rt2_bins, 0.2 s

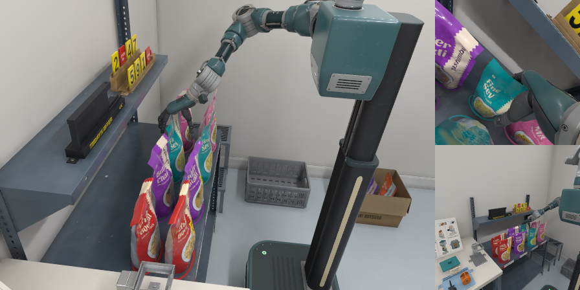R 529 -97 198, 2 1 -100, 99 15 2, 90, tips 15 -6 124, 21 99 126, 4 99 125, -13 100 121, -28 99 105. Base. Camera 316 970 850, 5 -83 -55, -99 -9 5

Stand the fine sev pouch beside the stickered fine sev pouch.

0 132 129 152 128 128 128 16 128 128 128 128 128 128 128 128 128 128 128 128 128 128 128 128 128 128
